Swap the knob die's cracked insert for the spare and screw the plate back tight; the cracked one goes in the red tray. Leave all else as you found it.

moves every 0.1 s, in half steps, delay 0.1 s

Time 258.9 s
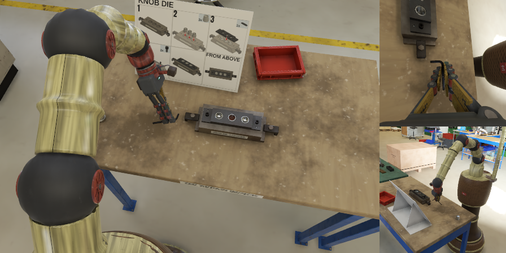C562 R479727381533583455483459410006e456595337

R531482496467468486500
R531482496466468484500
R532484497466468484500
R532484497466468484500
R532486497464468486500
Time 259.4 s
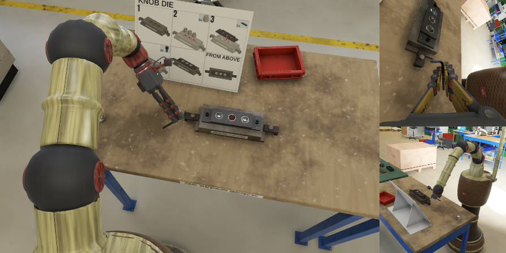C562 R487723381555563446499435424006e451606343

R532486497464468486500
R532488497466468484500
R532488497466468484500
R532490497467468486500
R532492497466468487500
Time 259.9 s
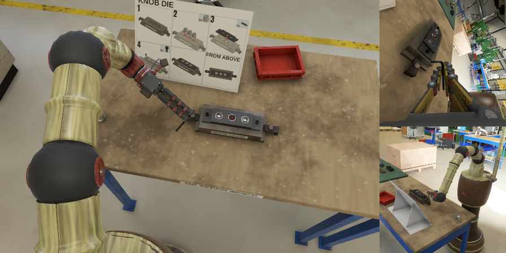C562 R494720381576539448508415448006e447616347

R532492497464468486500
R532494497466468484500
R534494499467466486500
R533496500466466487500
R531498499466468487500
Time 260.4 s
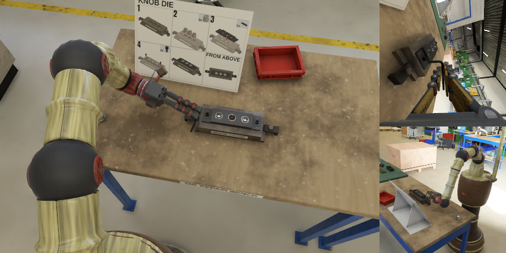C562 R502719382592515464507403477006e444622348

R525502499471474487500
R520502499478480491500
R513502498489488495500
R506498497
hold
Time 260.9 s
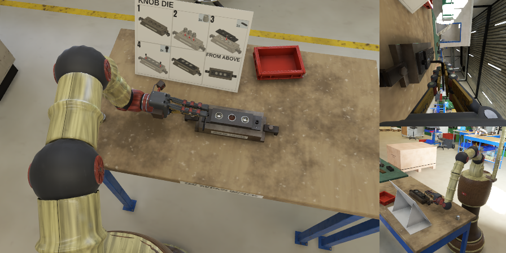C562 R508720382598500481500400500006e444626348

hold
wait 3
R501496496
R503494494
hold
hold
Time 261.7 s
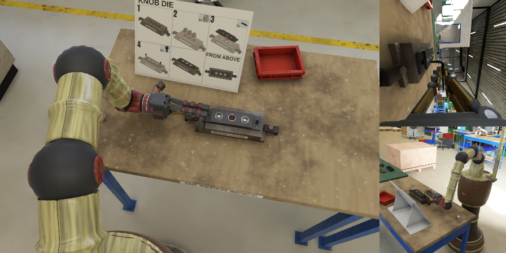C562 R508720382598500482500400500006e444626348

hold
R501504499
R499508499499498499500
R499512499
R499510499
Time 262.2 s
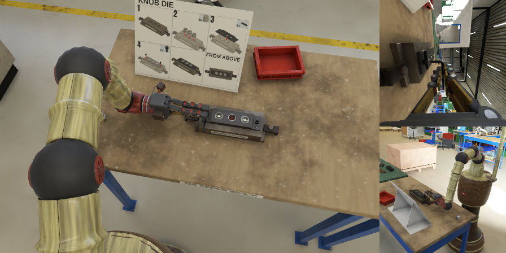C562 R508721382598499482499400501006e444627348

R501508499
R500506497
R500506497
R500504497
R503502497
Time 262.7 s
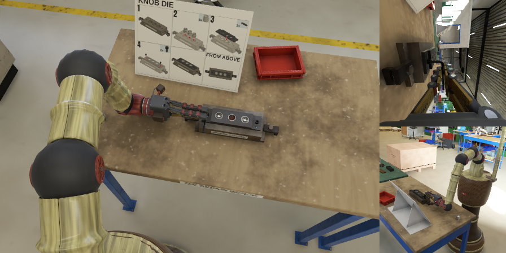C562 R507724382598499482499400501006e444630349

hold
hold
R501496499
R501492499
R501492499500500503500
R501496499500502503500
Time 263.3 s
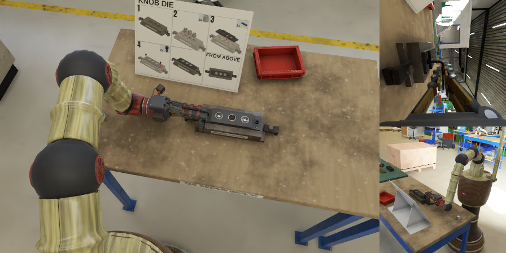C562 R508723382598499483499400501006e444630349

R501502499
R501506499
hold
hold
hold
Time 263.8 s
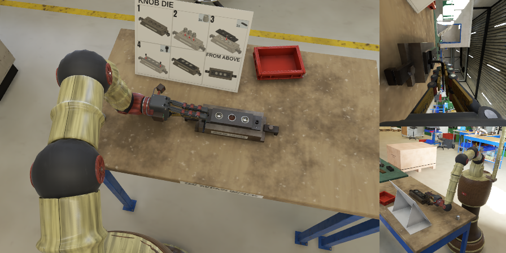C562 R507724382598500482500400501006e444630349

R503498497
R501500499500500500509
hold
hold
hold
hold
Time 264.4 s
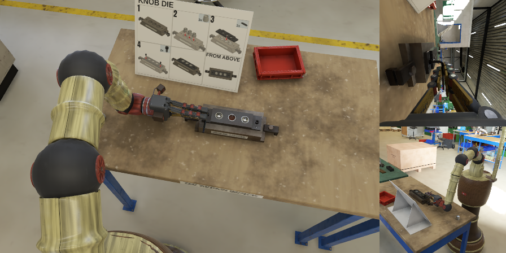C562 R508725382598500482500400501008e444631349

hold
R500498497
R487496499
R475494501
R472484504
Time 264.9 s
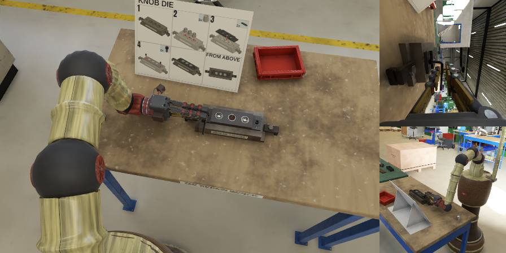C562 R507725382598500482500400501016e444631349

R479476502501500501485
R489466500507504510500
R496462499513510521500
R501464499519514529500
R501476496521514533500
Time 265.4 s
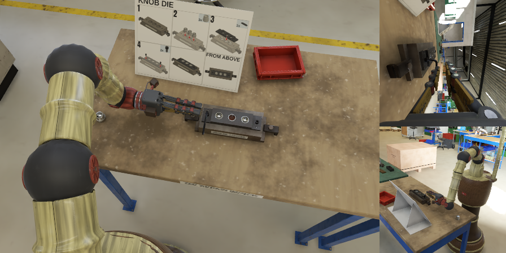C562 R502719383598507480506400496016e441622347

R501484496522514535500
R501486499521516536500
R501486499521516536500
R501486499521516536500
R503488497522516535500
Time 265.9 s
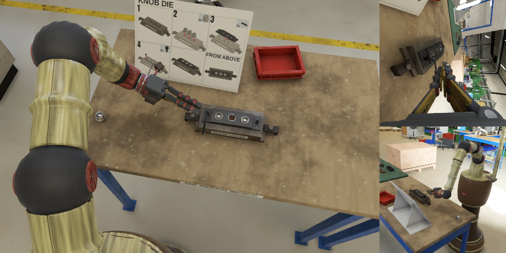C562 R502715383588539472533409477000e446603341

R501490499522516535500
R500492497522514535500
R500492497521514536500
R501492496521514536500
R500494497521516536500
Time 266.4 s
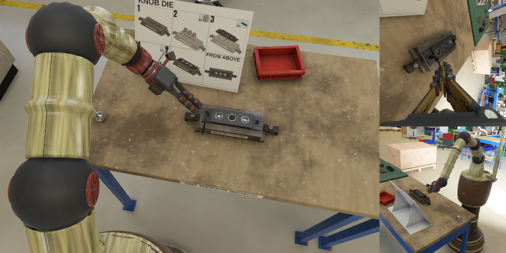C562 R502713383568568472554428456000e454587333

R500496500522516535500
R500498500521516533500
R501498499522514535500
R498500496521514536500
R498500496521514536500
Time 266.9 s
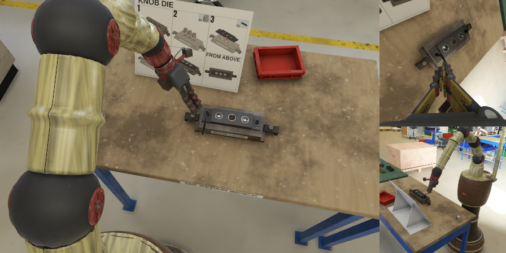C562 R502713383542589480564456437000e464577324

R499502499521514536500
R500504500521514536500
R501504499521514533500
R500506497519512529500
R500502497515510522500
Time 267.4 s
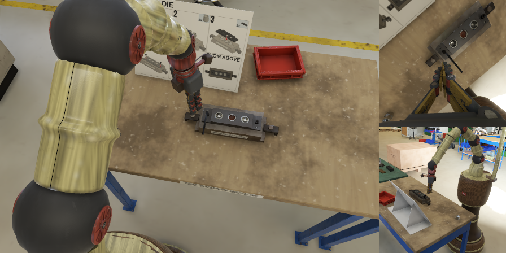C562 R501715383511599493564488424000e474571316

R498500496508506515500
hold
R499500499
hold
hold
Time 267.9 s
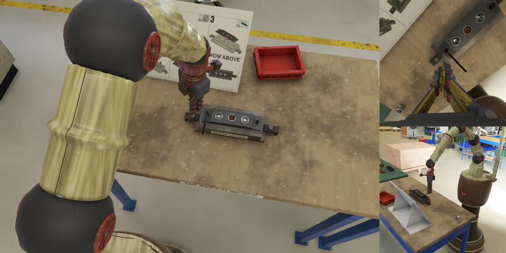C562 R501715383500600500561500421000e478570314

hold
hold
R498496496
hold
R497496497
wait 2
